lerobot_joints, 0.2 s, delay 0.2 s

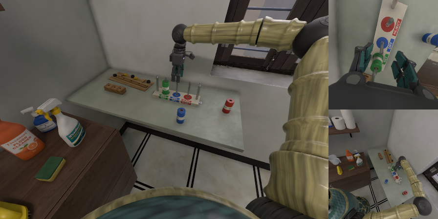R joints 122 43 59 92 -67 -81 -15, 804 -263 1066, 1 0 -100, -83 55 0, 60. Torso joints 611. Base. Head -13 44. Camera 130 -20 1464, 70 -17 -69, -23 -97 0
{"j1.pos": 121.9, "j2.pos": 42.8, "j3.pos": 58.7, "j4.pos": 92.2, "j5.pos": -67.5, "j6.pos": -81.2, "j7.pos": -15.3, "grip.pos": 54, "t1.pos": 610.8, "forward.pos": 0.0, "left.pos": 0.0, "turn_left.pos": 0.0, "pan.pos": -13.4, "tilt.pos": 43.5}

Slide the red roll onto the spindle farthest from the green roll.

{"j1.pos": 126.3, "j2.pos": 52.7, "j3.pos": 56.9, "j4.pos": 99.6, "j5.pos": -69.7, "j6.pos": -84.0, "j7.pos": -17.0, "grip.pos": 54, "t1.pos": 611.2, "forward.pos": -0.1, "left.pos": 0.0, "turn_left.pos": 0.0, "pan.pos": -13.4, "tilt.pos": 43.5}
